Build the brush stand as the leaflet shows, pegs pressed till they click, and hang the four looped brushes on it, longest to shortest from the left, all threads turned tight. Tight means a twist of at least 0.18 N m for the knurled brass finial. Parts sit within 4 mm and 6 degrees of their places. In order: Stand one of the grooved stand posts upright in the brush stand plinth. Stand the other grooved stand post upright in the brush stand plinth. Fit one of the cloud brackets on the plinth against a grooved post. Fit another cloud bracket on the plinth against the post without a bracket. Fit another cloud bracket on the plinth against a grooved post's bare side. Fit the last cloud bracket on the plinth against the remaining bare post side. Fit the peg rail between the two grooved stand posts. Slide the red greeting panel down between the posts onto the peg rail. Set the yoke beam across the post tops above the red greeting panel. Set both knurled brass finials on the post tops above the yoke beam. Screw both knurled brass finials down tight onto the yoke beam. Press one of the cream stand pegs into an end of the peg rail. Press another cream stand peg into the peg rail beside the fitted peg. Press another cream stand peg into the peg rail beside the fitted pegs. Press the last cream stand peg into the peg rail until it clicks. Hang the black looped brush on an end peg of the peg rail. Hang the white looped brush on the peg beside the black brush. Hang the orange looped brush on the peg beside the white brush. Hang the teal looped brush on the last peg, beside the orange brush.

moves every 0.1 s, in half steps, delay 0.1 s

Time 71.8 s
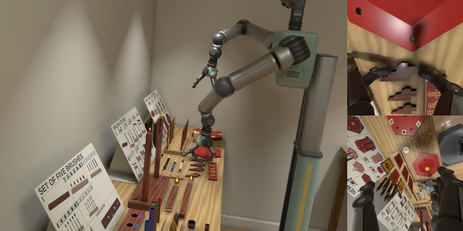C514 R554594794483598502586516452126t500425645i523574647m500574647r477574647e612495843 L555682724497600501596504471050t500534630i523399630m500467632r477398630e566565664

L502508499
L501498497
hold
hold
L502498499
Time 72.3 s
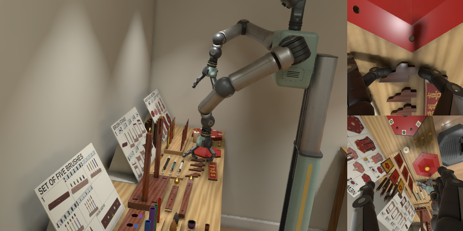C514 R554594794483598502586516452126t500425645i523574647m500574647r477574647e612495843 L555683724497600501596503471050t500534630i523399630m500467632r477398630e567566664

hold
L502498499
Lt500499499m500502499r500499499
L502502499t500496499m500505499
L502504499m500505499
Lt500496500
Lm500505500
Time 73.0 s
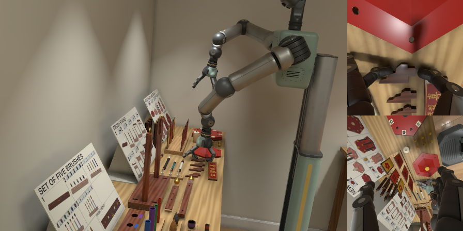C514 R554594794483598502586516452126t500425645i523574647m500574647r477574647e612495843 L555683725497600501596503471044t500532629i523399630m500470631r477399630e567566665

Lt500495500m500505500
Lt500494500m500505500
Lm500505500
Lt500501500m500502499
Lt500499499i500501500m500506497r500501500
